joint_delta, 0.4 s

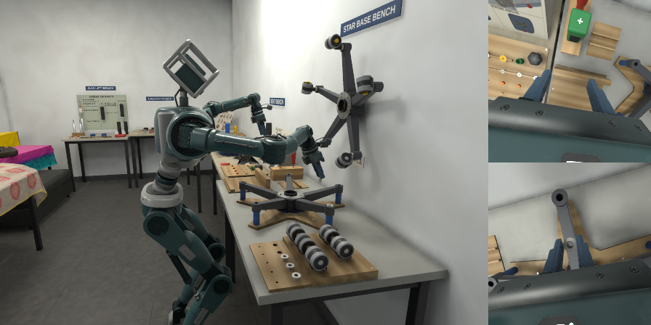R joints 82 32 -80 84 -117 80 53, 610 -154 149, 42 -1 -91, -1 -100 0, 23. L joints 111 65 -92 106 -88 91 -139, 475 323 276, 28 0 -96, 0 -100 0, 64. Torso joints 344. Base. Camera 29 -1299 500, 19 95 -23, 98 -20 0

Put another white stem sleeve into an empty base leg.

R512366506203517427347477 L500500500501500500500500
